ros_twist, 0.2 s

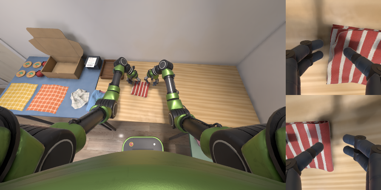R 602 -68 61, 0 6 -100, -19 -98 -6, 34, tips 0 -26 146, 12 25 147, -12 25 147. L 627 77 31, 2 -5 -100, -20 -98 5, 35, tips 0 27 145, 12 -25 146, -12 -25 147. Base. Head 0 63. Camera 98 0 829, 45 0 -89, 0 -100 0

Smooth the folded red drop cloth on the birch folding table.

right_twist: {linear: {x: -0.005, y: 0.007, z: -0.001}, angular: {x: 0.06, y: 0.01, z: -0.04}}
right_gripper: {position: 0.034}
right_thumb: {thumb_x: 0.000, thumb_y: 0.000, thumb_z: 0.000}
right_index: {index_x: 0.000, index_y: 0.000, index_z: 0.000}
right_middle: {middle_x: 0.000, middle_y: 0.000, middle_z: 0.000}
left_twist: {linear: {x: 0.005, y: 0.012, z: -0.001}, angular: {x: -0.11, y: 0.04, z: 0.00}}
left_gripper: {position: 0.035}
left_thumb: {thumb_x: 0.000, thumb_y: 0.000, thumb_z: 0.000}
left_index: {index_x: 0.000, index_y: 0.000, index_z: 0.000}
left_middle: {middle_x: 0.000, middle_y: 0.000, middle_z: 0.000}
cmd_vel: {linear: {x: 0.000, y: 0.000}, angular: {z: 0.00}}
head: {pan: 0.00, tilt: 0.00}
